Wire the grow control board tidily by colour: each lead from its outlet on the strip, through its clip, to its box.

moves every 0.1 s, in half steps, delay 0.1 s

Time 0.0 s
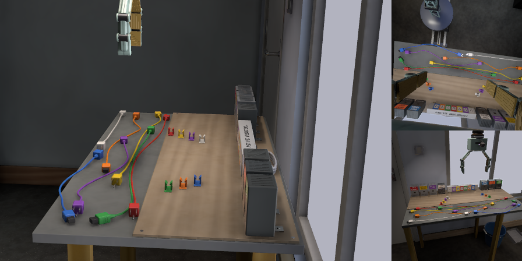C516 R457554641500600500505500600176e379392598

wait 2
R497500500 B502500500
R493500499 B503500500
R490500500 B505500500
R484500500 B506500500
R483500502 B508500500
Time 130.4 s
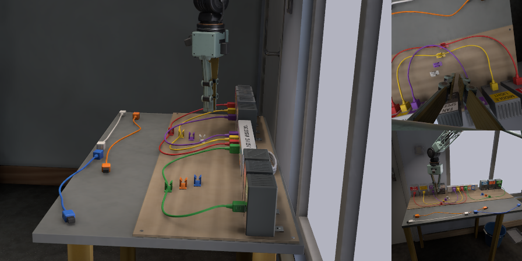C516 R514606711502600500544499590012e435462646

R455508467498538503500
R455506467499538504500
R454506468500538503500
R455506467499538502500
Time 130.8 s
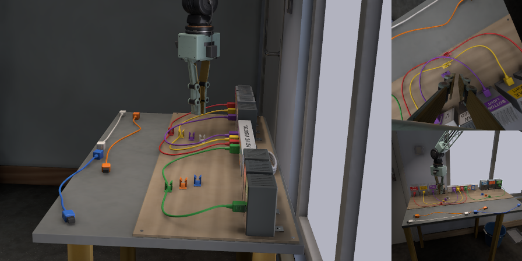C516 R504608704501600500567499574012e432453644

R455506467499538502500
R455506467499538504500
R455506467499538504500
R456508468499538502500
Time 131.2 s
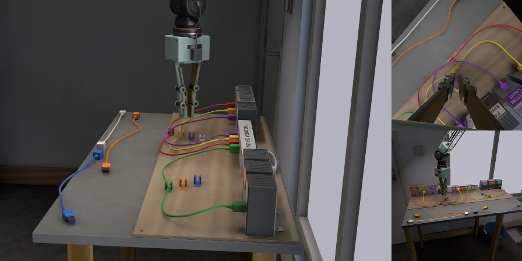C516 R495609697501600500585499553012e428445642

R456512468499538502500
R456512468500538503500
R458520469499538504500
R460522471499536502500
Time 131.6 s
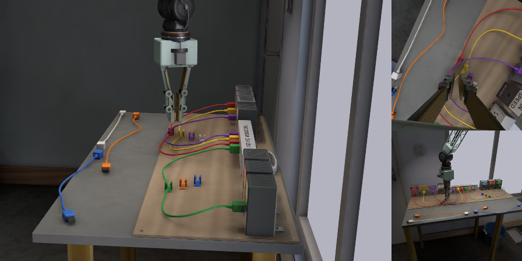C516 R486612691501600500596499528012e426439640

R466520476499530502500
R474514482499522502500
R487508490499512502500
hold
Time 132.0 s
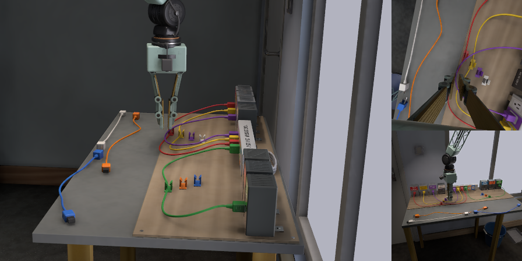C516 R480616686501600500600499508012e425437640

hold
R502500501499500502500
hold
R500500500
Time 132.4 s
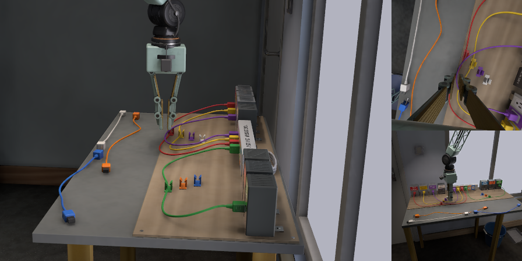C516 R480616686500600500600500507012e425437640

R500504500
R500514500
R500528500
R500532500
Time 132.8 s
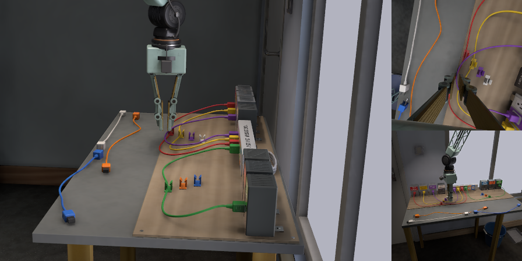C516 R480618686500600499600500508012e425438640

R500530500
R500526500
R500522500
R500512500
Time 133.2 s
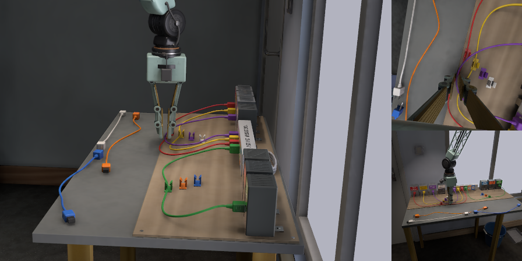C516 R480624686500600499600500508012e427443642

hold
R500500500
R500500500500498500488
hold
hold
